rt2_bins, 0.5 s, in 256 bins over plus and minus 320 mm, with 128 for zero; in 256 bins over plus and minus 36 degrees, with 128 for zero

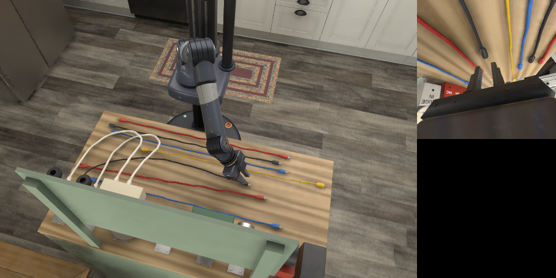R 559 376 59, 5 54 -84, -100 10 0, 24. Base. Camera 1176 400 1288, -52 -15 -84, -26 97 -1

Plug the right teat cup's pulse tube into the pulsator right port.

0 127 128 118 128 128 126 200 128 128 128
